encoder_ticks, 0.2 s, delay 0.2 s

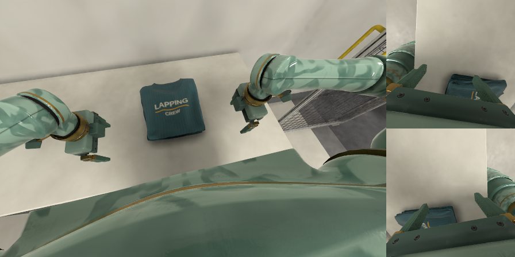R joints 73 64 -82 141 103 -107 22, 323 -236 184, 11 0 -99, -99 2 -11, 110. L joints 52 60 -58 140 108 -122 22, 330 239 183, 11 1 -99, 99 -2 11, 110. Torso joints 375. Base. Camera 114 -14 591, 43 -10 -90, -22 -97 0
2883,2777,1114,3653,3220,829,2296,110,2642,2735,1385,3640,3272,655,2301,110,375,0,0,2048

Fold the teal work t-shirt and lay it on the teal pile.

2915,2828,1137,3636,3302,820,2231,110,2672,2783,1412,3617,3353,659,2246,110,375,0,0,2048
